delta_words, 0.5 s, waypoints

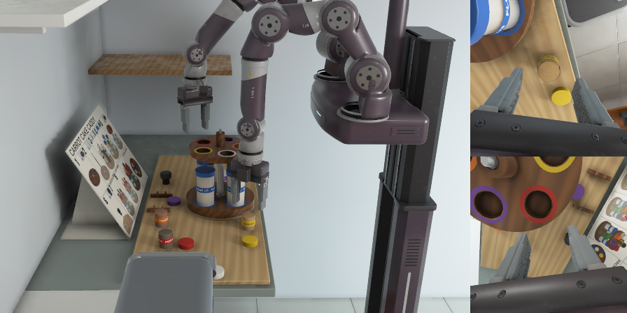R -113 553 1618, 0 100 -1, -86 0 -50, 54. L 48 701 1405, -1 100 0, 88 0 -48, 70. Base. Camera 798, 0 37 93, 100 -1 0

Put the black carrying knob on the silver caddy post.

R left 59 down 51 away 49 ccw 38 tipleft 1 L right 0 tipaway 0 B500500500
